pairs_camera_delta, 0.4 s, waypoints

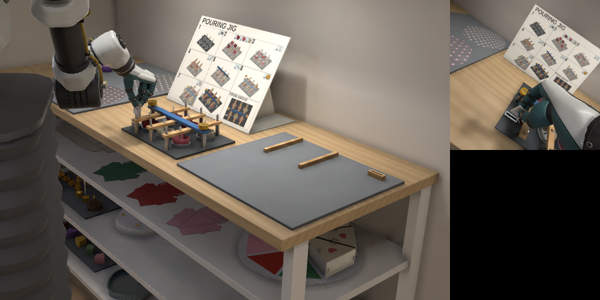R -250 -138 1795, -8 85 52, 70 -32 63, 0, tips 15 39 124, 23 54 125, 7 52 125, -10 43 56, -22 42 51. Base. Camera 1447, 1 -92 -38

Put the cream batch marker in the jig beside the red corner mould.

position x=+7 y=+18 z=+0 rotation rx=+6.4 ry=-5.2 rz=+0.8 grip=+1 thumb thumb_x=+0 thumb_y=+15 thumb_z=-6 index index_x=-1 index_y=-7 index_z=-3 middle middle_x=-2 middle_y=-9 middle_z=-4 ring ring_x=+0 ring_y=-1 ring_z=+1 little little_x=+0 little_y=+0 little_z=+0 | base forward=+0 left=+0 turn_left=+0.0
